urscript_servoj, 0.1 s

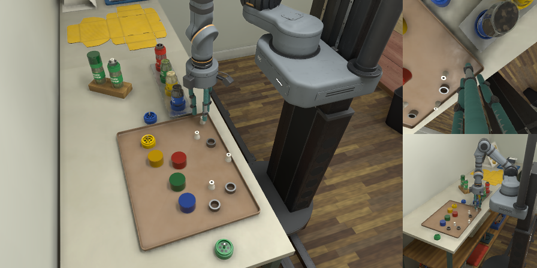R joints 69 -93 42 140 1 -1 23, 340 -47 53, 0 0 -100, 1 -100 0, 39. Torso joints 813. Base. Camera 588 718 766, -21 -67 -71, -95 31 0
servoj([1.2125, -1.6319, 0.7276, 2.4367, 0.0141, -0.0220, 0.4099])
rq_move(178)
set_torso([0.813])
set_base([0.000, 0.000, 0.0000])

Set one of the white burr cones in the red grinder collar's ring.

servoj([1.2134, -1.6339, 0.7362, 2.4326, 0.0130, -0.0273, 0.4145])
